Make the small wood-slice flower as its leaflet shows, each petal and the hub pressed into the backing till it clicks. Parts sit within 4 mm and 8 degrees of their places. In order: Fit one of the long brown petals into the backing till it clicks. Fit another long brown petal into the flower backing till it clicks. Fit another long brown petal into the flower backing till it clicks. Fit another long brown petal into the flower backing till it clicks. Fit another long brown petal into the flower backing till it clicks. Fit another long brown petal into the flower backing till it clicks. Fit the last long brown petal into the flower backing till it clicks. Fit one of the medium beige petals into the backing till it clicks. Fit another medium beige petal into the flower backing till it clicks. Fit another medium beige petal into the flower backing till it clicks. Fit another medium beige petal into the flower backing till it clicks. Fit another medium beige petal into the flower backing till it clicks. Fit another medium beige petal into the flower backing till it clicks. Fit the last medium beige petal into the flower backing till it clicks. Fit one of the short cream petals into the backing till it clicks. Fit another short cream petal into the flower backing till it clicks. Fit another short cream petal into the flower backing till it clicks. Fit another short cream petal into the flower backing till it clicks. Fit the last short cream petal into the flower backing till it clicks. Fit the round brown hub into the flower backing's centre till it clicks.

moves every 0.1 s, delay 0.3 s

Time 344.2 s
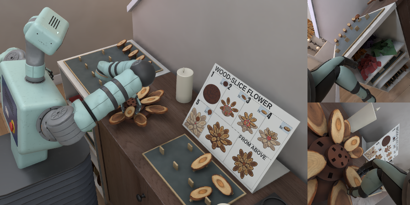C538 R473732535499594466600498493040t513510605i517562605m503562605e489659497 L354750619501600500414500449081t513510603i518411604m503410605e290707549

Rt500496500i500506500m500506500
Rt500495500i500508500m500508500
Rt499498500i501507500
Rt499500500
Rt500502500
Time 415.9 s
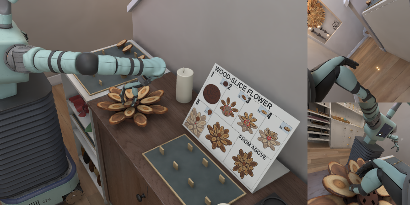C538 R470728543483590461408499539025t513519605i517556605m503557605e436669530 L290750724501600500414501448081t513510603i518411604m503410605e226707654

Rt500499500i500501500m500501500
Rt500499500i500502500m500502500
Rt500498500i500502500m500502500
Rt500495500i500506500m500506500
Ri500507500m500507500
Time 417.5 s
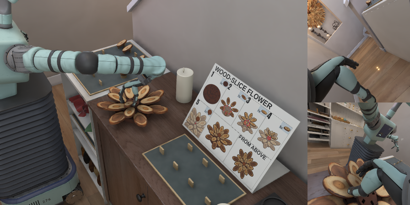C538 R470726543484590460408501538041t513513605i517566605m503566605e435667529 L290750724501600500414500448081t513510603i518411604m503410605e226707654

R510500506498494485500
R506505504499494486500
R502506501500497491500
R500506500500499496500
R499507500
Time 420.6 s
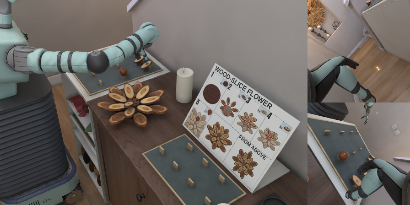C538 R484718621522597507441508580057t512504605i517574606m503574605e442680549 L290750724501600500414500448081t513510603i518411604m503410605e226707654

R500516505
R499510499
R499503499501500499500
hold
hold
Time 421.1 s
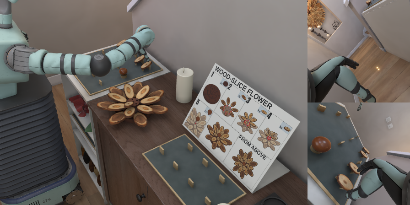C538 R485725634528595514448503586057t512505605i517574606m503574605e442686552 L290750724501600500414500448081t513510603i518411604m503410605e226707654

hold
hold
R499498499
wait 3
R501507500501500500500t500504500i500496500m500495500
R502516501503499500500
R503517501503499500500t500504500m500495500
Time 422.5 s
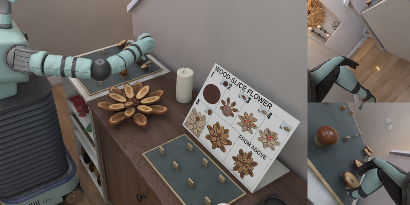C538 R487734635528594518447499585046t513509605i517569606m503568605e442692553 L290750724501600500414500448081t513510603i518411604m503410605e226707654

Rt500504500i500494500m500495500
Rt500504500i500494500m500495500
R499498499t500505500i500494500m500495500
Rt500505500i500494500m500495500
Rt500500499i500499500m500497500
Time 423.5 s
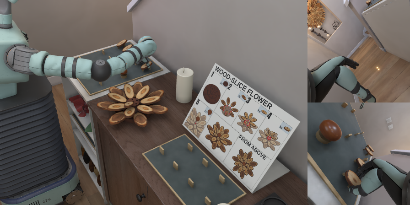C538 R488736635528594518447499585028t513517604i517557605m503556606e442693554 L290750724501600500414500448081t513510603i518411604m503410605e226707654

Rt503527491
hold
R499497499
R499489499
R499479499
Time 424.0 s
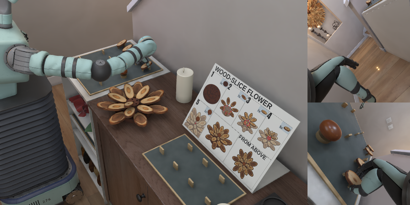C538 R488736635528594518447499585026t512518604i519557605m503556605e442693554 L290750724501600500414500448081t513510603i518411604m503410605e226707654

R499468499
R499460497
R498459485500500498500
R497463472499500497500
R496477459498499496500
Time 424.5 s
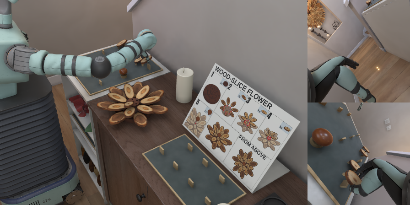C538 R488723634529594518447499585026t512518604i519557605m503556605e443686553 L290750724501600500414500448081t513510603i518411604m503410605e226707654

R495491449498499495500
R495498446498499494500
R495500445498499495500
R495500445498500495500
R494499446498500495500t504527491i498482493
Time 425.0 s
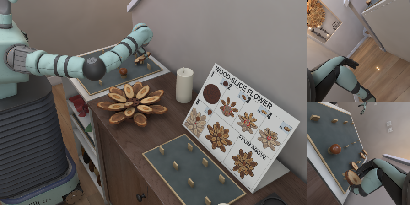C538 R486713612538591516447507584026t512518604i519557605m503556605e438679532 L290750724501600500414501448081t513510603i518411604m503410605e226707654

R494499446498499495500
R495500446498499494500
R495500445498500494500
R495501447497500495500
R495506455498499496500
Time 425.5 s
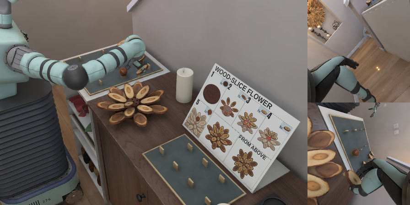C538 R484713582547587514448515584026t513518604i516557605m503556605e423671509 L290750724501600500414501448081t513510603i518411604m503410605e226707654

R496512464498499496500
R497515479
R498515493
R499509499
R499502500
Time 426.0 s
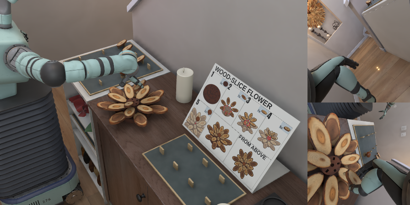C538 R482718560554583511448522583026t514518604i516557605m503556605e411661501 L290750724501600500414501448081t513510603i518411604m503410605e226707654

hold
hold
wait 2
Rt501527491i501482494m501492497
hold
hold
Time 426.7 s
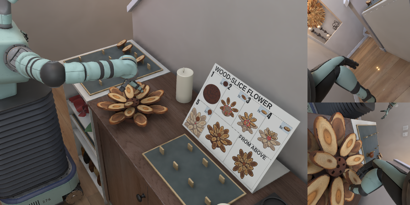C538 R482721560554583511448522583026t514518604i516557605m503556605e412661501 L290750724501600500414501448081t513510603i518411604m503410605e226707654

R500503501500498499500
R500508502500496499500
R500508501
R499505500
R498502500500500499500
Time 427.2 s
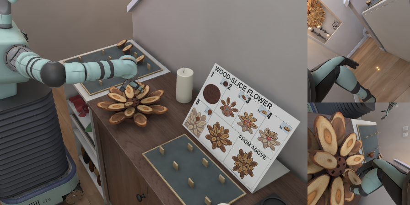C538 R482722560554583512447523581026t512518604i519556605m503556605e413663501 L290750724501600500414501448081t513510603i518411604m503410605e226707654

R498501500
R497500500500501500500
R496499501500502500500t504527491
R496499502500503500500
R497499501501504501500
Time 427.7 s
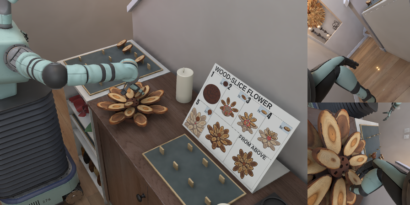C538 R482725560555583513446523581026t511518604i519556605m503557605e413663501 L290749724501600500414501448081t513510603i518411604m503410605e226707654

R500499499504502503500
R503500497507498506500
R505502496508496508500t506527491m500490496
R506503496507496509500
R505503498505497508500
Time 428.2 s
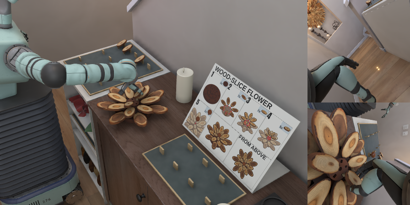C538 R481725561552584514448518584026t511518604i519556605m504557605e413664501 L290750724501600500414501448081t513510603i518411604m503410605e226707654

R502503499503498506500
hold
R500499500
hold
hold
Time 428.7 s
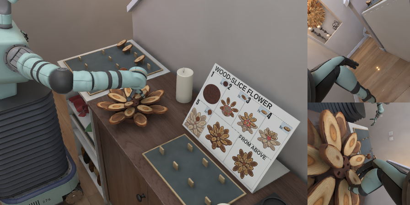C538 R483728559539589526442502582026t514518604i519556605m503556605e418671503 L290749724501600500414500448081t513510603i518411604m503410605e226707654

Rt501521494i498486496m501494498
Rt500507499i499495499m500498499
Rt500499500i500501500m500501500
Rt500499500i501501500
Rt500499500i501502500m500502500
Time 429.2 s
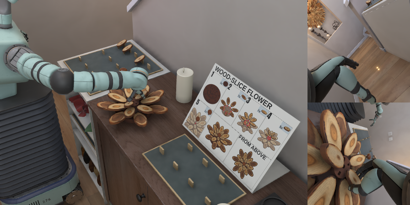C538 R484728559539589525442502582026t514518604i518557605m504556605e418671503 L290749724501600500414500448081t513510603i518411604m503410605e226707654

Rt500498500i500502500m500502500
Rt500495500i500505500m500506500
Rt499495500i499507500m500508500
Rt499497500
Rt499500500
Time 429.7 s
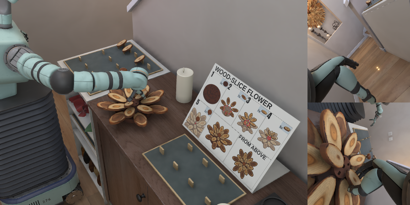C538 R484728560539589525442502582033t514514605i519560606m503559605e418671503 L290749724501600500414500448081t513510603i518411604m503410605e226707654

Rt499501500
hold
R499497500
R499494500
R498491499499501500500
R497488495494504499500
R496488490488508497500
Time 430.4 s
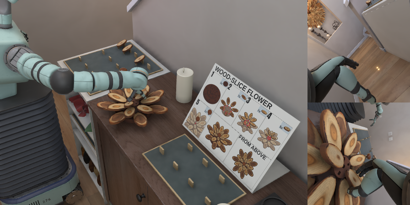C538 R484728560539589525442502582042t513512605i518566606m503566605e418670503 L290749724501600500414500448081t513510603i518411604m503410605e226707654

R494491486486510497500
R493494484486509497500
R494500487485509498500
R496505493486509498500
R498507497492505499500
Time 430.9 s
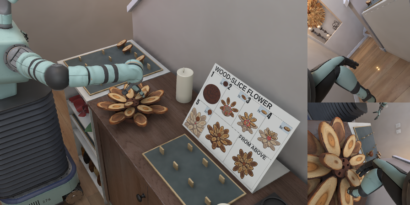C538 R482723554544590504453519586042t513512605i518566606m503566605e412662501 L290750724501600500414501448081t513510603i518411604m503410605e226707654

R498507499
R499507499
R500509499
R500509498
R501508497499500500500i501505501m500502501
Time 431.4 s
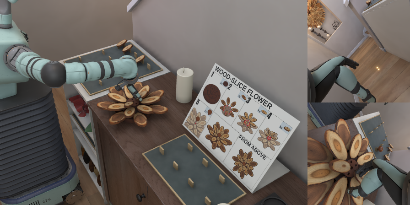C538 R481726551546588486462533586041t513512605i517564605m503566605e412662501 L290750724501600500414501448081t513510603i518411604m503410605e226707654

Ri501507501m500503501
Ri502508501m501504501
R502504498t500499500i502511501m501506502
R501494499t500493500i502518500m501513501
R498482503500500500500i502520500m501515501
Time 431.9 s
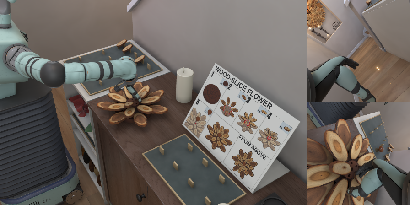C538 R480727551546588486462533587038t513512605i517562605m503564604e412662501 L289750724501600500414501448081t513510603i518411604m503410605e226707655

R495476515501500500500t500494500i501516499m500510500
R493477527502499501500i499500500m499501500
R491485539503499502500i499494501m499497500
R491494547504498502500i499492501
R491498549504498502500m500498500
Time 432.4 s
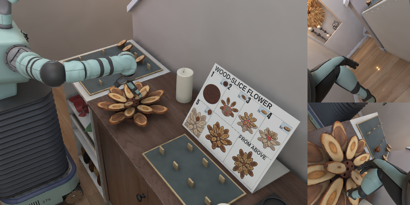C538 R479720555545588487462532587062t513506605i519582605m504578606e413662502 L290749724501600500414500448081t513510603i518411604m503410605e226707654

R490499549504498502500e522518517
R490498549505498502500e522516520
R490498550505498501500
R490499549504499501500
R490498549504499502500
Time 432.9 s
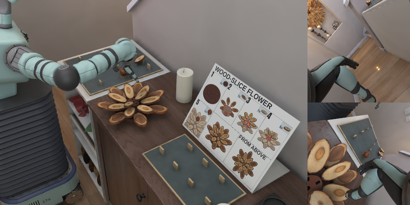C538 R475718582542591494458525587058t513505605i518574606m503575606e424672510 L290749724501600500414500448081t513510603i518411604m503410605e226707654

R490498549505498502500
R490499549505498502500
R490499549504498502500
R490498549504498501500
R490498549505498501500
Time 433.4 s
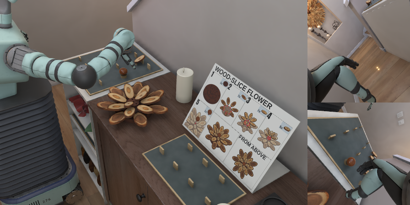C538 R469717610538592502455516588057t513505605i518574606m503575606e436681527 L290750724501600500414500448081t513510603i518411604m503410605e226707654

R490499548505498502500
R491499548504499502500
R491499549504499502500
R491498549505498501500
R491499548505498501500
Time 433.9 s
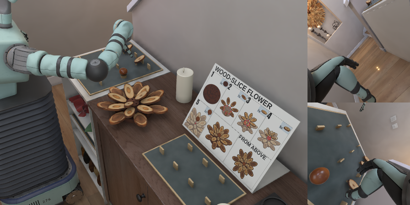C538 R464718638534594510451508587057t513505605i518574606m503575606e442686549 L290750724501600500414500448081t513510603i518411604m503410605e226707654

R491499548505499502500
R491501547505499502500
R492508539504499501500
R495515528503499500500
R498517514
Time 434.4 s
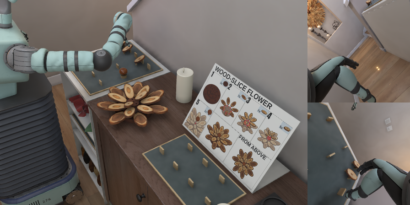C538 R459718667529594518449500586057t513505605i518574606m503575606e441689574 L290750724501600500414500448081t513510603i518411604m503410605e226707654

R500516503
R501509498
R500502498501500500500
hold
hold
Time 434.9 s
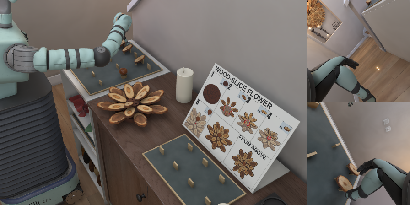C538 R457726678528594521448497585057t513505605i518574606m503575606e438693581 L290750724501600500414500448081t513510603i518411604m503410605e226707654

R500499498
hold
hold
hold
hold
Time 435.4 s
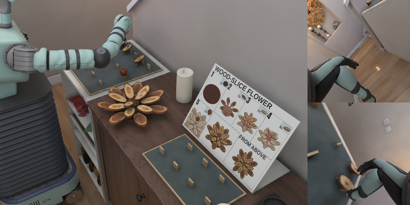C538 R457726678528593521448496585057t513505605i518574606m503575606e439694581 L290750724501600500414500448081t513510603i518411604m503410605e226707654

hold
R500498498
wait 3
R502507500499500499500t500504500i500497500m500495500
R504515502498499499500
R505516503498499499500t500504500i500497500m500495500
R505514502498500499500t500504500i500497500m500495500
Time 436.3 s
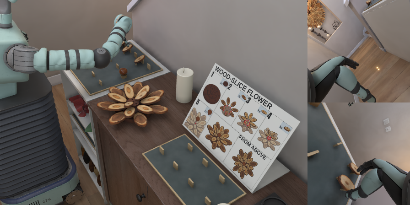C538 R458728678529593521448497585056t513505605i518574606m503574606e438694581 L290750724501600500414501448081t513510603i518411604m503410605e226707654

R503511501t500504500i500496500m500494500
R502508501t500504500m500494500
R501504500t500504500i500496500m500494500
Rt500504500i500495500m500494500
Rt500504500i500494500m500494500
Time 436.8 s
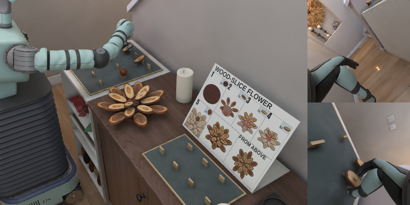C538 R460736679529594518447500585043t513511605i518568606m503565606e436697585 L290750724501600500414501448081t513510603i518411604m503410605e226707654

Rt500504500i500494500m500494500
Rt500504500i500493500m500494500
Rt500505500i500493500m500494500
Rt499500500i500493500m500499499
Rt500506499i500496499m500496498
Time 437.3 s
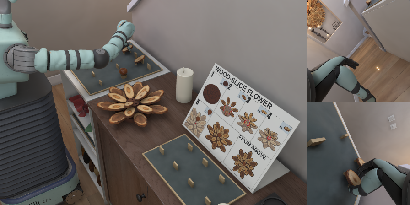C538 R460736679530594518447500585030t513516605i518560606m503557606e436697585 L290750724501600500414500448081t513510603i518411604m503410605e226707654

Rt501517496i499490497m500493497
Rt502527492i499485495m500491497
Rt503529490i499483493m500490496
Rt503529490i499482493m501488496
Rt503528491
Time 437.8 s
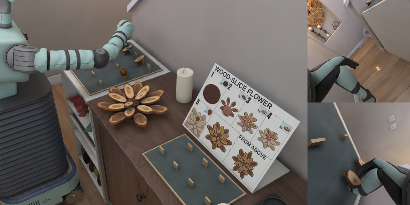C538 R460736679530594518447500585026t513517605i517557606m503555605e436697585 L290750724501600500414501448081t513510603i518411604m503410605e226707654

hold
R500497498
R500490498
R500480499
R499469499
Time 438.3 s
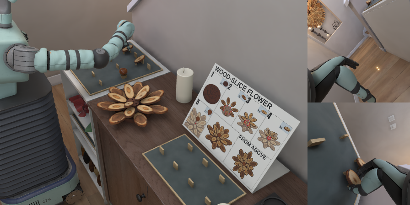C538 R460736679530594518447500585026t513518605i516557605m504555606e436697585 L290750724501600500414500448081t513510603i518411604m503410605e226707654

R499461496500499500500
R501458487500496499500
R502461475500492499500
R503475461499488498500
R504490451499485497500t501528490i501482494
